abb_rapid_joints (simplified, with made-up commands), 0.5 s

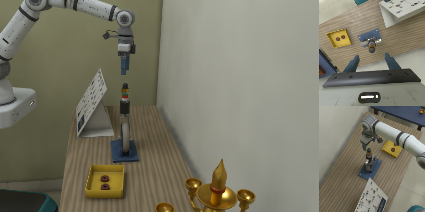R joints 1 32 73 0 75 -1, 672 -6 405, 1 0 -100, 0 100 0, 77. Torso joints 513. Camera 893 -1371 767, -4 93 -36, 100 7 6
MoveAbsJ [0.6,31.6,72.8,0.1,75.1,-0.5], v10, fine, tool0;
g_MoveTo 76.6;
Set_torso [512.8];

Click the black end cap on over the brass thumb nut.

MoveAbsJ [0.5,31.2,68.8,0.1,79.6,-0.5], v80, fine, tool0;
g_MoveTo 90.1;
